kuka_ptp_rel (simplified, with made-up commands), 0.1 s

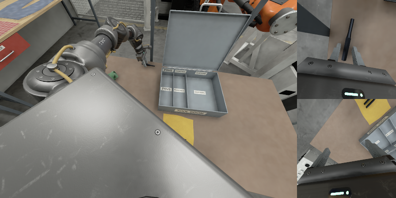R joints 151 36 -128 125 -65 40 171, 409 -276 1242, 0 0 -100, 0 100 0, 110. L joints 76 43 -121 36 -42 41 -142, 603 532 836, 16 -31 -94, -89 -45 0, 35. Torso joints 808. Base. Head 42 62. Camera 98 43 1485, 35 32 -88, 67 -74 0

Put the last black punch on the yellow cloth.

L: PTP_REL {A1 0.05, A2 -0.22, A3 -0.24, A4 -0.22, A5 -0.12, A6 0.06, A7 0.06}
L: GRIP(30.3)
